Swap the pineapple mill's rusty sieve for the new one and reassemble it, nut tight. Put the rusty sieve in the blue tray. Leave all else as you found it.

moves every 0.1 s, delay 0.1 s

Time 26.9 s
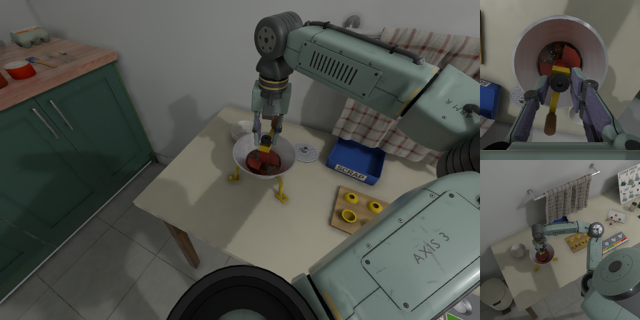C547 R516587354500600500405500530034e572538284

R500500500500559500500
R499500500500557500500e501503501
R500500500500558500500
R500500500500557500500e501503501
R500500500500558500500
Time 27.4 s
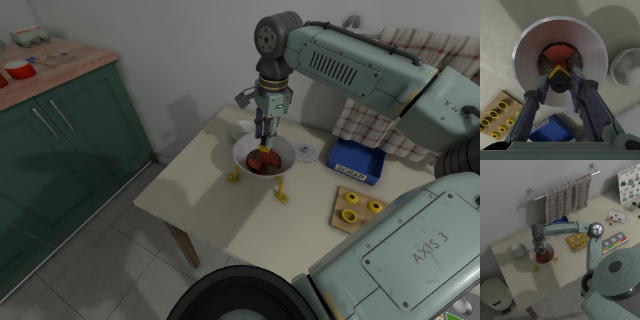C547 R516587354500600500478500598034e572538284

R500500500500554500485
R500499500500535500500
hold
hold
R500499500500500500490
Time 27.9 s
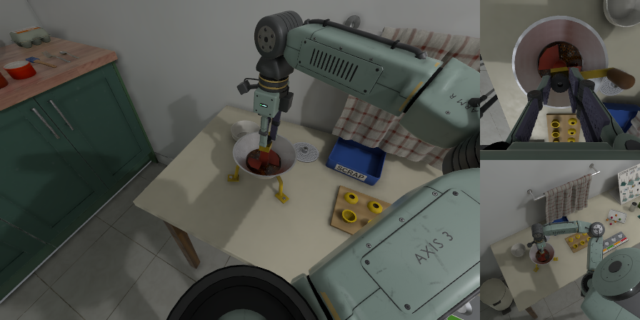C547 R516587354500600500548500587027e571535283

R500498500
R500497500500496500500
R500497500500477500500
R500497500501456500500
R500497500501445500500e505520508
